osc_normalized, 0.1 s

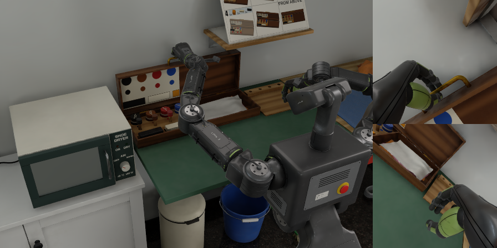R 431 -197 151, 6 1 -100, 99 13 6, 19, tips 15 29 124, 23 64 125, 6 64 125, -10 40 66, -21 39 59. L 801 155 269, 74 2 -67, -67 -1 -74, 5, tips 15 -38 124, 24 -57 125, 6 -57 125, -10 -42 56, -22 -42 51. Base. Camera -753 804 1056, 76 -33 -57, -40 -92 0

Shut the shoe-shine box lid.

[0.000, 0.000, 0.000, 0.000, 0.000, 0.000, 0.59, 0.000, 0.000, 0.000, 0.000, 0.000, 0.000, 0.000, 0.000, 0.000, 0.000, 0.000, 0.000, 0.000, 0.000, 0.000, -0.042, 0.000, 0.001, 0.000, 0.000, 0.000, 1.00, 0.000, 0.000, 0.000, 0.000, 0.000, 0.000, 0.000, 0.000, 0.000, 0.000, 0.000, 0.000, 0.000, 0.000, 0.000, 0.000, 0.000, 0.000]
